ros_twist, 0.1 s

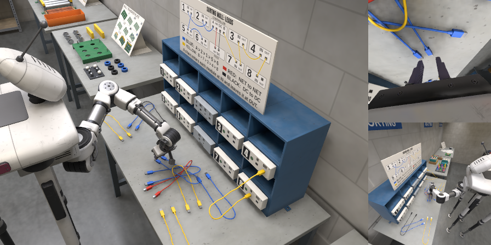R 619 82 61, -6 48 -87, -99 -12 0, 32. Base. Camera 153 -964 1173, 39 68 -62, 87 -50 0

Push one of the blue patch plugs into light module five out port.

twist: {linear: {x: -0.002, y: 0.008, z: -0.020}, angular: {x: 0.00, y: 0.00, z: 0.00}}
gripper: {position: 0.032}
cmd_vel: {linear: {x: 0.000, y: 0.000}, angular: {z: 0.00}}
